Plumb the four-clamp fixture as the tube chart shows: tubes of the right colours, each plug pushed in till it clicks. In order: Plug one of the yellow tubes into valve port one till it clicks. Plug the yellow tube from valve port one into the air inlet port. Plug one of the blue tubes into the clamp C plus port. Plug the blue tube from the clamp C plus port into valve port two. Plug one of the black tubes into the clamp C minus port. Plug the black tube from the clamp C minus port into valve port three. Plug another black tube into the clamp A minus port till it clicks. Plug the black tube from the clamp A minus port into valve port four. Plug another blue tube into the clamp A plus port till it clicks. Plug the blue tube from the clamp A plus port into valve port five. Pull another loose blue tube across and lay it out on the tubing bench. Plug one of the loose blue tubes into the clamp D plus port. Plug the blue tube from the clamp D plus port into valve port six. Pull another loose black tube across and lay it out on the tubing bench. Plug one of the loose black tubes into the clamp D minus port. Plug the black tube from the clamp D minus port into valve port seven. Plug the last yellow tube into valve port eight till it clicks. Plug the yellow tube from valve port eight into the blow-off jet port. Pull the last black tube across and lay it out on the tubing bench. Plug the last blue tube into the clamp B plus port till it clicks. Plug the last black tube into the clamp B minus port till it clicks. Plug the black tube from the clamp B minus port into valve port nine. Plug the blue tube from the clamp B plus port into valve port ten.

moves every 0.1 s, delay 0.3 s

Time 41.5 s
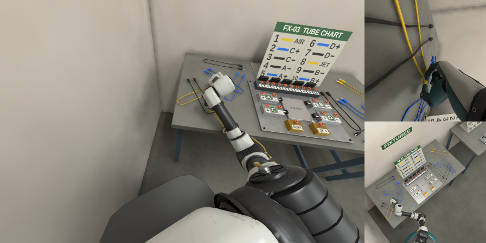C557 R563612389562567541445500584001t517534606i519558608m506543569r490540561l479539555e577609284 E473548

hold
Rm500501498l500501498
R500491499502500499500m500501498r499501499
R502479499504500497500
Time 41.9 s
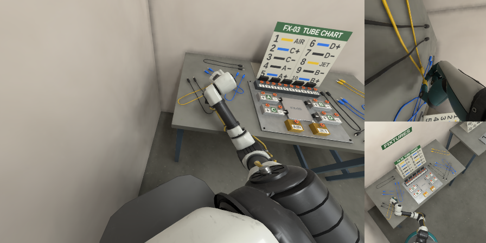C557 R563610389562567541445500584001t518534606i518557608m506543565r490541558l479540553e577608284 E473548

R506464500507500495500
R512451501509502492500m500501499r500501499l500501499
R522446502509505489500
R534449504508508487500
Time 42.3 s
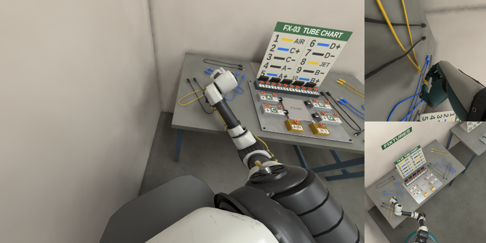C557 R564605389564564543445498584002t518534606i518557608m506544563r490541557l478540551e578607285 E473548

R546462507504510486500
R557479509499513486500
R562491509496515489500t501508496r500501500
R562497508496515492500t501509495i502491495
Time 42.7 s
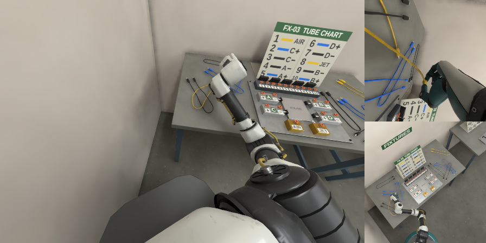C557 R579583391578546543453498588002t518534606i518557608m506545562r490542556l478541551e587597290 E473548

R553498506500515499500t501511494i502489494
R537498504508517509500t501513494i502488493
R525497502515519516500t501514493i503486492
R518497501517520518500t502516491i503485490
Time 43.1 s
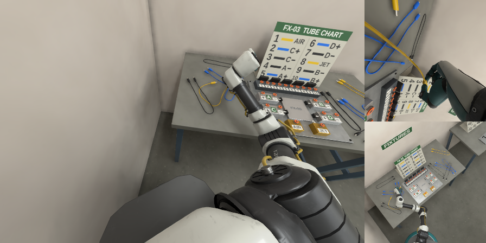C557 R601581394589538525470507595002t518534606i518557608m506545562r490543556l478541551e592590292 E473548

R515498501518520518500t501511494i502489494r500500499
R514498501518519517500t501507496i501493496l500501500
R513498500519519517500
R512499499519519517500
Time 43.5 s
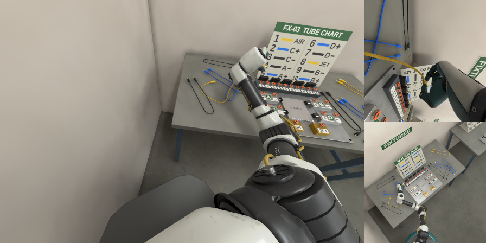C557 R612581395582556510502481598002t518534607i519557608m506545562r490543556l478541551e591588295 E473548

R511499500519519516500
R510499500519520515500
R510499499520520515500
R509499499520520515500
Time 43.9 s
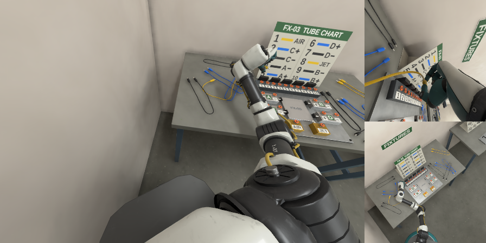C557 R616582395570571507530462588002t518534606i518557608m506545562r490543555l478542550e589587297 E473548

R509499499520520514500
R508500499520521513500
R507500499520521512500
R506501499520521511500
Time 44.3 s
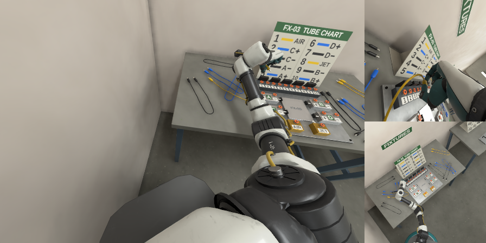C557 R620583396554583511565450558002t518534606i518557608m506545562r490543555l478542550e584587302 E473548

R507501499521522511500
R506501499521522510500
R506501499521522509500
R505502498521522509500
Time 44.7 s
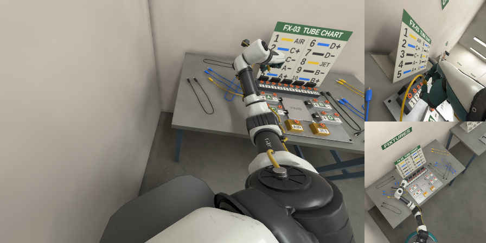C557 R623585397545587521585452520002t518534606i518557608m506545562r490543555l478542550e579586306 E473548

R505503498521522508500
R505502498521523507500
R504503499521523507500
R503504499522522506500
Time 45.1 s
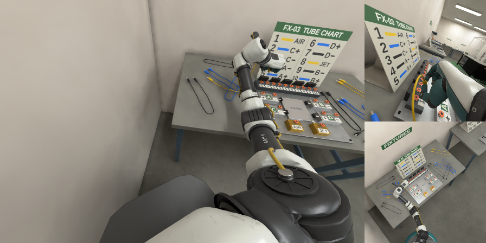C557 R626586397542584533591463479002t518534606i518557608m506545562r490543555l478542550e574584311 E473548

R503505499522522504500
R503505498522523503500
R503507498520521503500
R502511498517516502500t501508496i502492496
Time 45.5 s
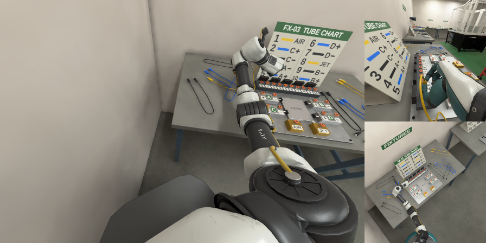C557 R627588398547577543582480447002t518534606i518557608m506545562r490543555l478542550e569580314 E473548

R502515498510509501500
R501519498503503501500
R500517498499499501500
R499511497
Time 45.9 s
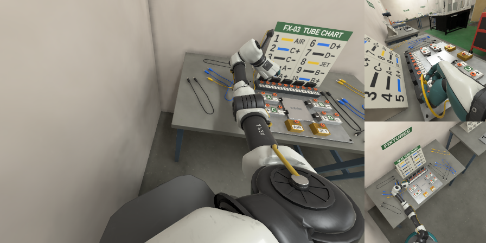C557 R629593398557567548565500424002t518534606i519557608m506545562r490543555l478542550e564576318 E473548

R499503497499499501500
R499499498
R500498498
hold
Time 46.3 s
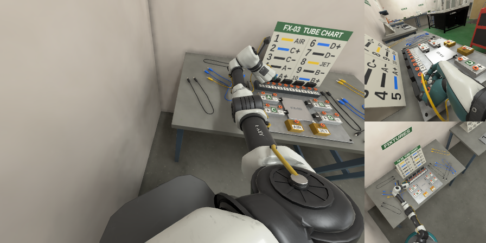C557 R629599398555568548565500424002t518534606i520557608m506545562r490543555l478542550e564577318 E473548

hold
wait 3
R499497496
hold
hold
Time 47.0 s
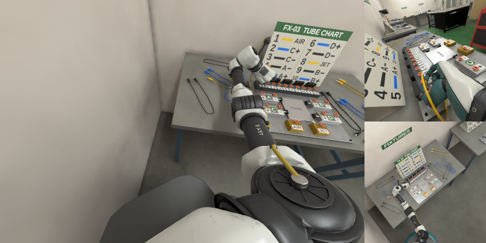C557 R629599398555569548566500425002t518534606i520557608m506545562r490543555l478542550e563577318 E473548

hold
R499498497499500501500
R497499496496500502500
R497500496495500503500t500507497
R497501497i500493496
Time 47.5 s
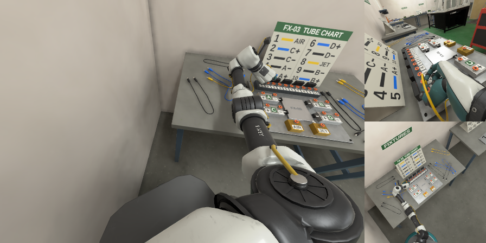C557 R629599398555569548566500425002t518534606i520557608m506545562r490543555l478542550e564577318 E473548

R499501497
R500500497t501507497
R500499497
R499500498
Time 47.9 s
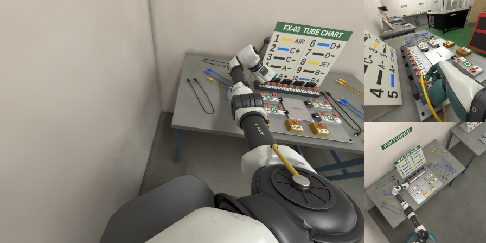C557 R629600397553573544566498425002t517534607i519557608m506545562r490543555l478542550e563575319 E473548

hold
R499499497
R500499497
R500500497
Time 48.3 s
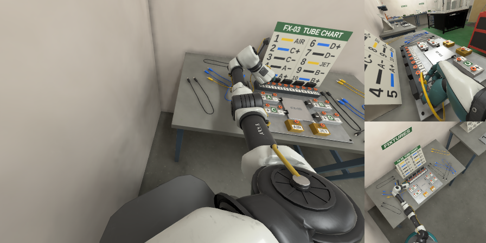C557 R629601397553573544566498425002t518534607i518557608m506545562r490543555l478542550e563575319 E473548

R500501498t500508496i501492496
R500502498t500510495i502491495
R499502498t500511494i502489494
Rt501512494
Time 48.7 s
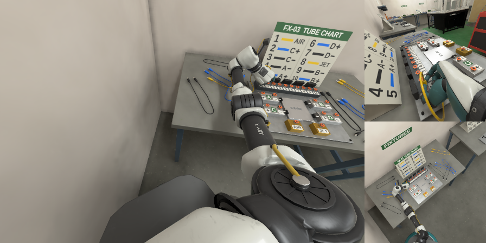C557 R629601397553573544566498425002t518534607i518557608m506545562r490543555l478542550e563576319 E473548

Rt501513493i503487492
Rt501514493
hold
R500501497t501517491i503484490m500500501
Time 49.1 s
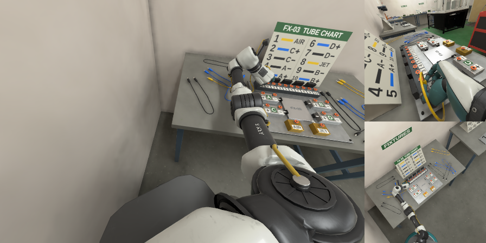C557 R629602398553572544566498425002t518534606i518557608m506545562r490543555l478542550e563575319 E473548

R500502497t502522486i505480485l501499501
R500504497t502523486i505479485
R500505497t502523485
R499508497
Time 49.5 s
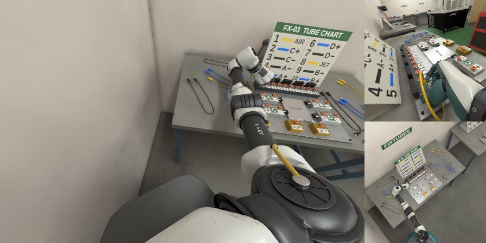C557 R629602397553572544566498425002t518534606i519557608m506545563r490543555l478542551e563576319 E473548

R499511497
R500512497
R500511498
R500510498
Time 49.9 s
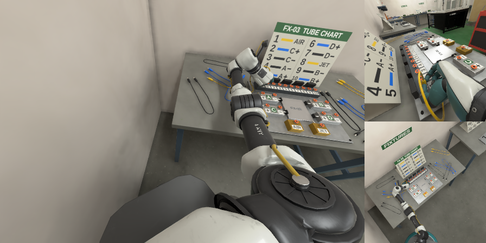C557 R629604398553572545566499425002t519534606i518557608m506545563r490543556l478541551e563576319 E473548

R501509498
hold
hold
R501502498500500500500t500517490i503483489
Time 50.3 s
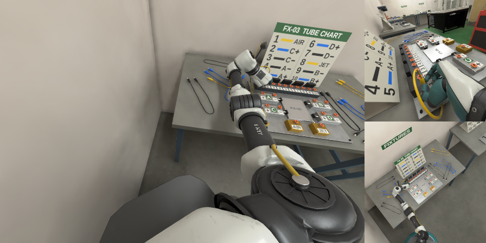C557 R629605398553572545566498425001t519535606i519557608m506545563r490543556l478541551e563576320 E473548

R499499498t500506497i501494497
R499498498t500499500i500501500
R500497498t500496500i499503500
R501492498497497503500t500495501i499504500
R502486498494494507500t500497500i499505500m500500501r500500501l500500501
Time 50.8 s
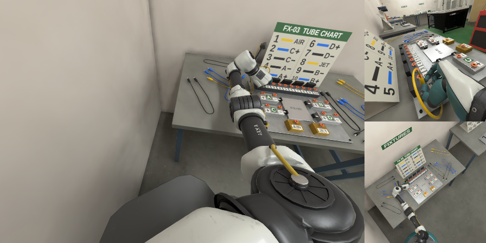C557 R628605397553572545566498425001t519535606i519557608m506545563r490543556l478541551e563577319 E473548

R502482498492492509500t499500500m500499505r500498504l500500503
R502484498491492510500m500500506r500497505l500499503
R502485498491492510500m500500506r500498506l501498505
R502486498491492509500t500500501m500500502l500499503
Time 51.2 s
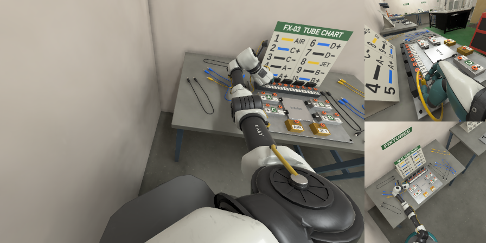C557 R628603397546577543570498428007t518531606i518561608m506545564r490543556l478541552e564576318 E473548

R500490498495495506500m500500502l500500503
Rm500500502r500500502l500500502
R499498497500500500500r500500502
Rm500500502r500500502l500500501
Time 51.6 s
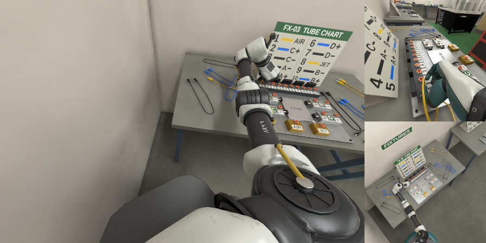C557 R629598397532587538577500436007t518532606i518562608m506545570r490540562l479540556e565570320 E473548

Rm500500502r500500502l500500501
R499498498t500505500i501495500m500499503l501499501
Rl501499501
R499498499i501495500
R499498498i500495500
